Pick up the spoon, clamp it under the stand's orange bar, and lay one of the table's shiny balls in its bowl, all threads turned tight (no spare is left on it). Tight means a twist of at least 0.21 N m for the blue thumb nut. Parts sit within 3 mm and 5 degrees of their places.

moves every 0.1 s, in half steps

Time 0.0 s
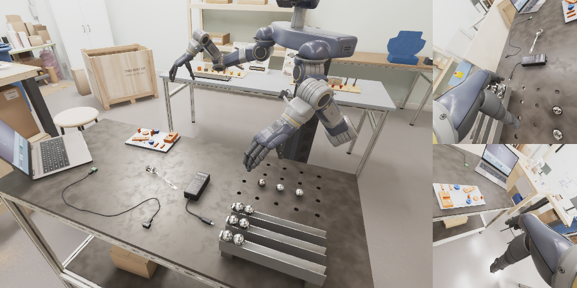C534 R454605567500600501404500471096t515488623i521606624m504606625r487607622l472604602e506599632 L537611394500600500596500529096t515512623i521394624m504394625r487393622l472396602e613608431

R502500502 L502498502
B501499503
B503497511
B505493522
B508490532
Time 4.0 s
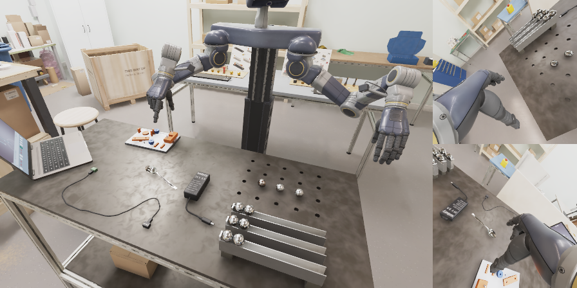C534 R448605459500600501459501409072t515488623i515605624m506544574r490540568l479539560e433599541 L633611408500600500541500591096t515512623i521394624m504394625r487393622l472396602e654607489

R491510521500496500500t500511502i500484502
R479524543500492500500t500512501i500484501
R466538568498488500500t500513501i500489500
R456548587498484500500i500491499
R454554595500480500500i500488500
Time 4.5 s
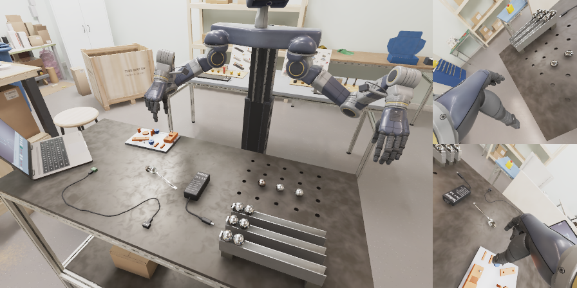C534 R440614475499600500469500405045t515504626i515585625m506544574r490540566l479539560e434609557 L632611408500600500541500591096t515512623i521394624m504394625r487393622l472396602e654607489

R452554595500480500500t500502498i500488500e533554604
R452554593500482500500t500507499i500495500
R454556593500482500500t500510500i500495500
R456556591500482500500t500511500
R456552589500482500500t500511500
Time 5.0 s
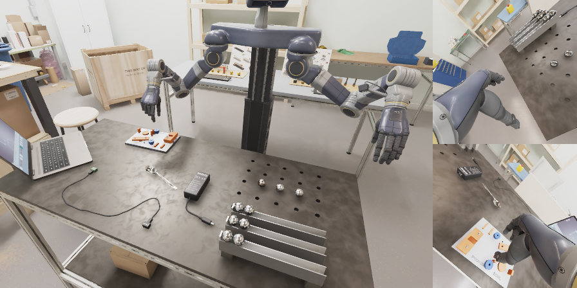C534 R428630500500600499486499401030t515514625i515574625m506543574r490540566l479539560e447624582 L632611408500600500541500591096t515512623i521394624m504394625r487393622l472396602e654607489

R463550574502484500500t500506499i500492499r500501499
R473548552502488500500t500499500i500499500e534518530
R484542529t500502500i500497500e525514518
R493534514t501515498i502488498m500500498r500500498l500500498
R500520506t500501500i500501500m500500501r500500501l501500500
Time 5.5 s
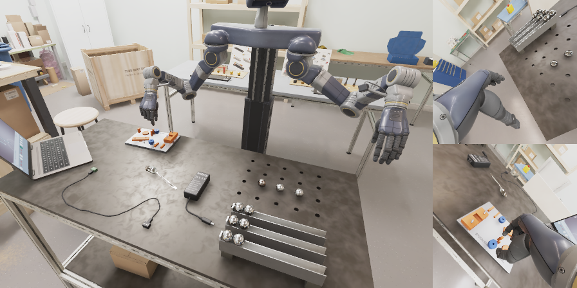C534 R422641510500600500493500400014t516525624i516565624m506543573r490540565l479539559e457630590 L632611408500600500541500591096t515512623i521394624m504394625r487393622l472396602e654607489

R502508502t499499500i499505500m500500501r500500501l500500501
R500502502t499494501l500500501
hold
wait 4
R502498504
hold
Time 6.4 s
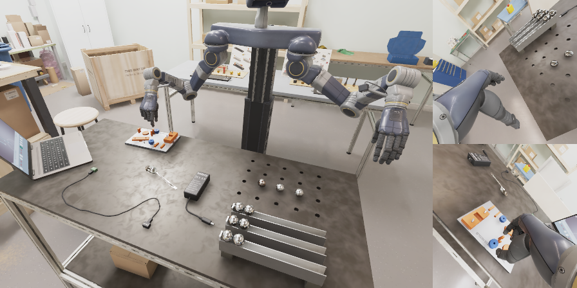C534 R422641510500600500493500400023t515520625i515574625m506543575r490541566l479539560e458631590 L632611408500600500541500591096t515512623i521394624m504394625r487393622l472396602e654607489

hold
hold
R502522500500498500500
R504544500
R504546500
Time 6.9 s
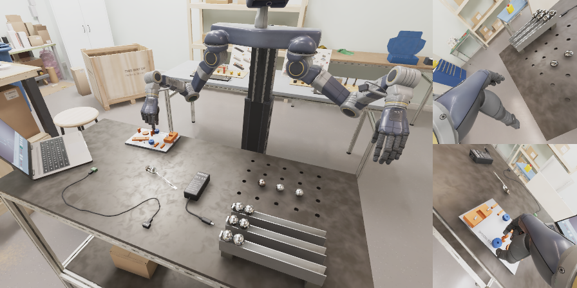C534 R423648510500600500494500400023t515520625i515574625m506543575r490541566l479539560e461633589 L632611408500600500541500591096t515512623i521394624m504394625r487393622l472396602e654607489

R502538502
R500528502
R502520502
R500512504
hold
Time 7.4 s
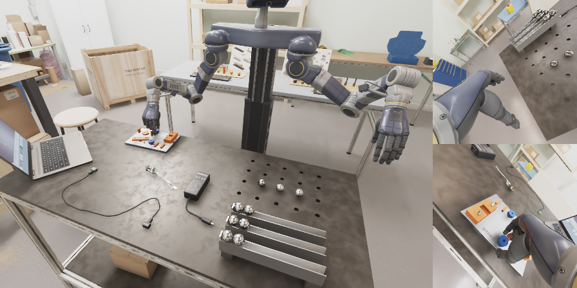C534 R423654510500600500494500400023t515520625i515574625m506543575r490541566l479539560e466636589 L632611408500600500541500591096t515512623i521394624m504394625r487393622l472396602e654607489

R500500502
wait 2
Rt500506500i500492500
Ri500490500
Rt500506500i500493500
Rt500505500i500495500
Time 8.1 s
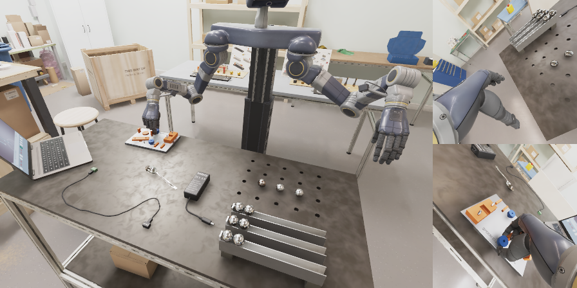C534 R423654510500600500494500400014t515526625i515566625m506543574r490541566l479539560e466636589 L632611408500600500541500591096t515512623i521394624m504394625r487393622l472396602e654607489

Rt500505500
Rt500503499i500497499
Rt500507498i501491498m500500498r500500498l500500498
Rt501512496i502486496m500500497r500500497l501500497
R500486502t501513496i502486496m500500497
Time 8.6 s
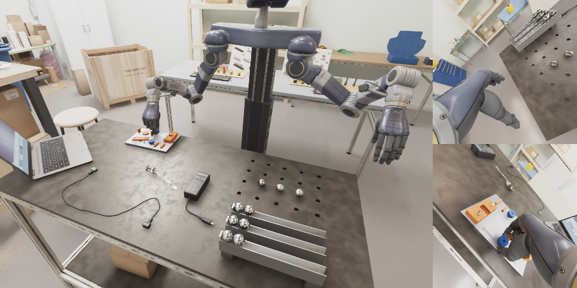C534 R423653510500600500494500400011t515527624i515564625m506543572r490540564l479539558e466636589 L632611408500600500541500591096t515512623i521394624m504394625r487393622l472396602e654607489

R498462502498498500500t501515496i502486496m500500497r500500497l501501497e472480506
R488454499500486500500m500500497r500500497
R472464494500468500500m500500497l501500498
R457478489500452500500m500500497r500500497l500500498
R449490487500440500500
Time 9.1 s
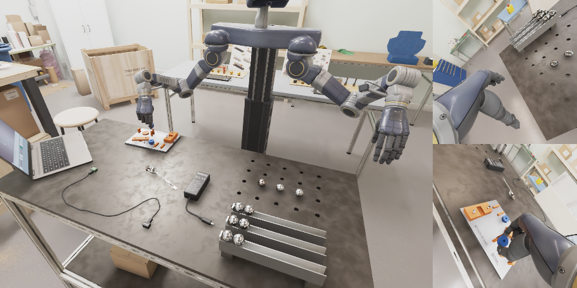C534 R416645508500600501522501402011t515528624i515563625m506544568r490540560l479540554e452627588 L632611408500600500541500591096t515512623i521394624m504394625r487393622l472396602e654607489

R445498484498436500500m500500497r500501497l500500498
R443500486498434500500
R447500487500436500500m500500497r500501498l500501498
R449502487500440502500
R459510489500450502500m500501498r499501498
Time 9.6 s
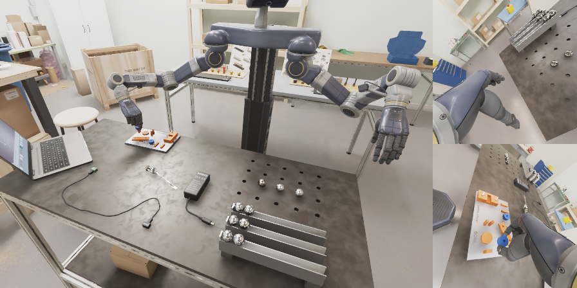C534 R402645503501600500573500431011t515528624i515564625m506544564r490541557l478541552e434609573 L632611408500600500541500591096t515512623i521394624m504394625r487393622l472396602e654607489

R472522494500466502500
R486532499500482502500m500501499r499501499l500501499
R494534502
R500528504500498500500e500500494
R502518504
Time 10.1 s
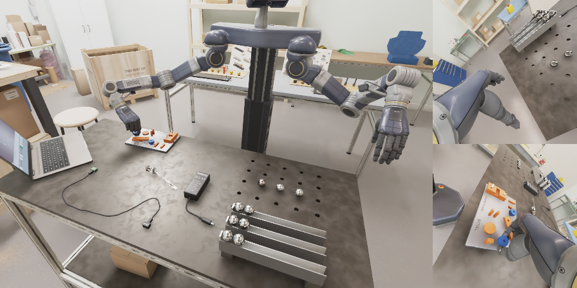C534 R399653503501600500581500441011t515528624i515564625m506545563r490542556l478542551e431605565 L632611408500600500541500591096t515512623i521394624m504394625r487393622l472396602e654607489

R500508502
R500504502
hold
R502500502
hold
hold
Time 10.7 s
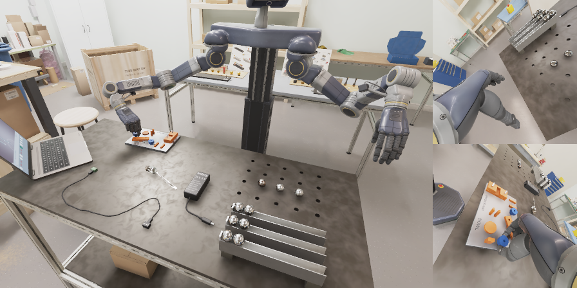C534 R399653503500600500581500441011t515528624i515563625m506545563r490542556l478542551e431606565 L632611408500600500541500591096t515512623i521394624m504394625r487393622l472396602e654607489

Rt500511498i502489497r500501500
Rt500504499i501496499r500501500
Rt500499500i500501500r500499500
Rt500498500i499502500r500499500
Rt500497500i499503500
Rt500496500i500504500
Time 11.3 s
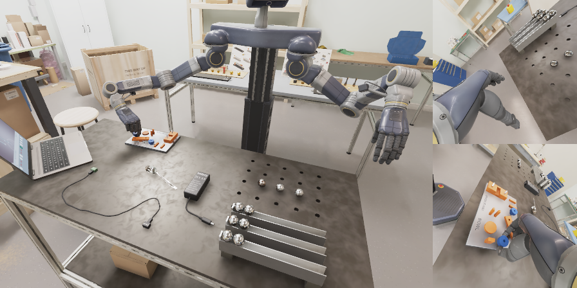C534 R399654503500600500581500441015t515525624i515566625m506545563r490542556l478542551e432606565 L632611408500600500541500591096t515512623i521394624m504394625r487393622l472396602e654607489

R500500502t500496500i500506500m500498503r500500503l500499504
Rt500498500i500504500m500498505r500499504l500499503
Rm500499509r500499507l501498506
Rm500500506l500500503
R502496502m500501505r500499504l500501503
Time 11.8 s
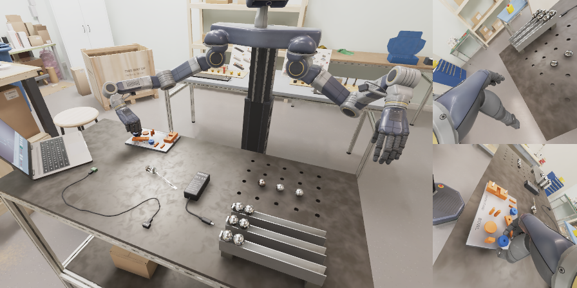C534 R399654503500600500581500441020t515522624i515571625m506543571r490541563l478540556e431606565 L632611408500600500541500591096t515512623i521394624m504394625r487393622l472396602e654607489

R502480502m500500502r500499503l500500502
R500462502m500500502r500500502
R500454502r500500502
R502454502l501500501
R502464502m500501501l501500501
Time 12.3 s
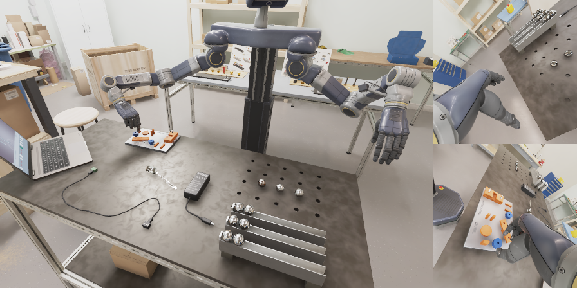C534 R399645503500600500581500441020t515522624i515571625m507543573r490540566l478540558e430603565 L632611408500600500541500591096t515512623i521394624m504394625r487393622l472396602e654607489

R502474502
R500484500l500499501
hold
hold
hold
Rt500499500i500502500
